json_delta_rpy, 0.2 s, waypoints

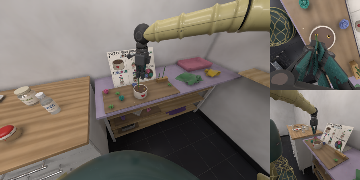R 620 109 204, -1 1 -100, 99 -14 -1, 5. Camera 131 20 528, 72 18 -67, 25 -97 0

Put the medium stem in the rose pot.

{"arm": {"position": {"x": 1.4, "y": -0.9, "z": -3.2}, "grip": 0.00}}
